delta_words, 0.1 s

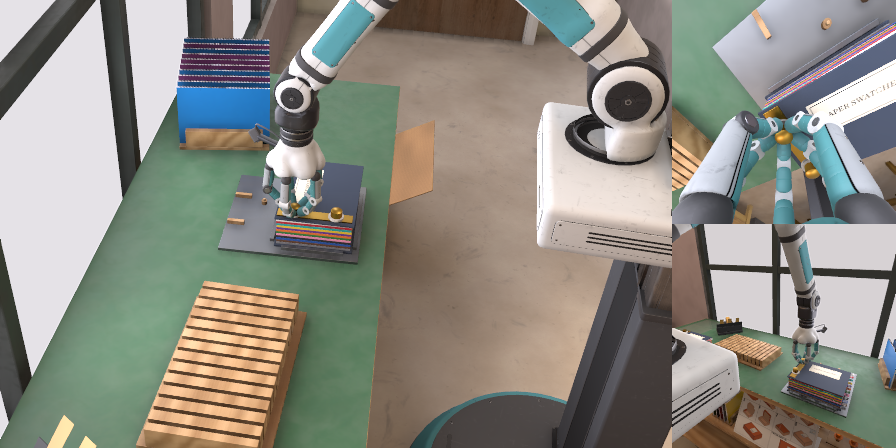R -21 981 1319, 1 100 0, 100 -1 -3, 16, tips 0 -16 145, 15 -6 145, 10 13 145, -9 13 146, -16 -5 145. Base. Camera 1076, 4 61 79, 100 -6 0

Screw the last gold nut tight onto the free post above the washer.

R up 1 tipaway 0 close 14t500505497i493503496m494495497r504492496l508502496 B500500500
